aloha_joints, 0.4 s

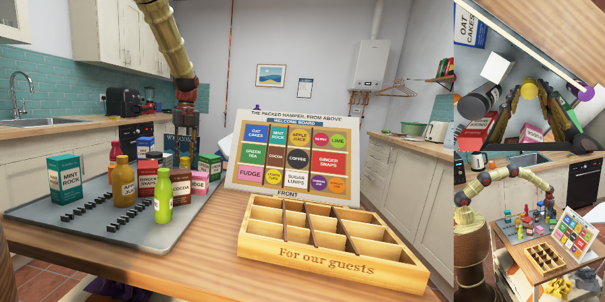R joints 2 54 18 59 0 49 141, 784 -26 71, -1 0 -100, 60 -80 0, 39. Torso joints 361. Base. Camera 39 -360 288, 95 22 -22, 24 -97 7
[0.035, 0.949, 0.307, 1.024, -0.001, 0.860, 2.462, 0.30, 0.361, 0.000, 0.000, 0.000]

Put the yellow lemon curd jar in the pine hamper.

[0.043, 0.844, 0.294, 1.077, 0.000, 0.927, 2.444, 0.25, 0.362, 0.000, 0.000, 0.000]
